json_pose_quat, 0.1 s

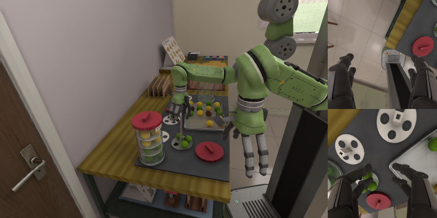R 491 -232 94, 5 9 -99, -84 -53 -9, 46, tips 18 -31 147, 18 31 146, -18 31 146, -18 -31 147. L 402 222 246, 0 0 -100, 0 -100 0, 126, tips 18 74 147, 18 -74 147, -18 -74 147, -18 74 147. Base. Camera 646 591 632, -7 -87 -50, -99 13 -8
{"right": {"position": [0.491, -0.232, 0.094], "rotation": [0.054, -0.876, 0.480, 0.000], "gripper": 0.046, "thumb": [0.018, -0.031, 0.147], "index": [0.018, 0.031, 0.146], "middle": [-0.018, 0.031, 0.146], "ring": [-0.018, -0.031, 0.147]}, "left": {"position": [0.402, 0.222, 0.246], "rotation": [0.000, 1.000, 0.000, -0.001], "gripper": 0.126, "thumb": [0.018, 0.074, 0.147], "index": [0.018, -0.074, 0.147], "middle": [-0.018, -0.074, 0.147], "ring": [-0.018, 0.074, 0.147]}, "base": [0.000, 0.000, 0.000]}

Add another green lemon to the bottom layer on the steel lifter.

{"right": {"position": [0.470, -0.268, 0.092], "rotation": [0.049, -0.941, 0.334, -0.034], "thumb": [0.018, -0.031, 0.146], "middle": [-0.018, 0.032, 0.146], "ring": [-0.018, -0.032, 0.146]}, "left": {"rotation": [0.000, 1.000, 0.000, 0.000]}}
